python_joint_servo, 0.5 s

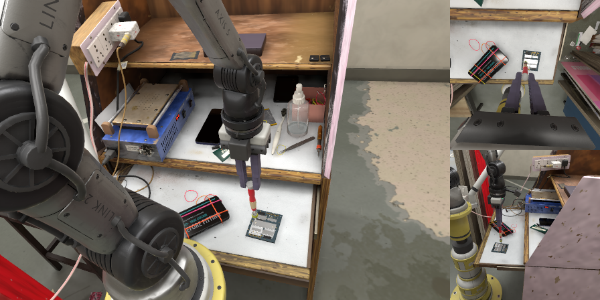R joints -28 -14 50 115 0 29 168, 224 120 144, 0 0 -100, 65 -76 0, 15. Camera 27 -240 598, 30 69 -66, 86 -49 -12
arm.servo_j([-0.493, -0.240, 0.864, 2.010, -0.005, 0.506, 2.930])
arm.gripper.move(0.015)

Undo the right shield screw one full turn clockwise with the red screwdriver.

arm.servo_j([-0.464, -0.276, 0.871, 1.996, -0.001, 0.548, 1.986])
arm.gripper.move(0.000)
